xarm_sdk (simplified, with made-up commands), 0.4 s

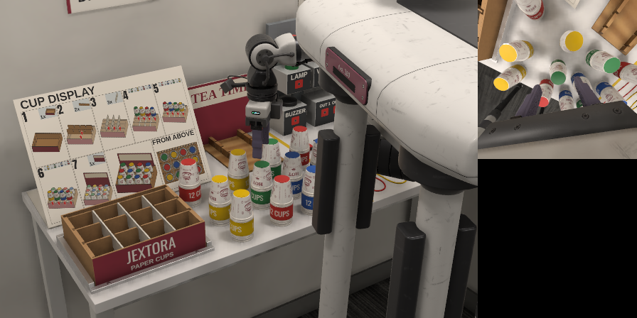R 604 149 158, 1 1 -100, 88 -47 0, 64. Base. Camera -751 534 869, 86 -21 -47, -25 -97 -1
arm.set_servo_cartesian([603.6, 149.2, 158.4, -180.0, -0.8, 61.9])
arm.set_gripper_position(492)
base.move(0.0, 0.0, 0.0)

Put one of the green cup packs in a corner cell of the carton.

arm.set_servo_cartesian([604.9, 146.7, 113.7, -180.0, -0.8, 61.9])
base.move(-0.3, 0.0, 0.0)
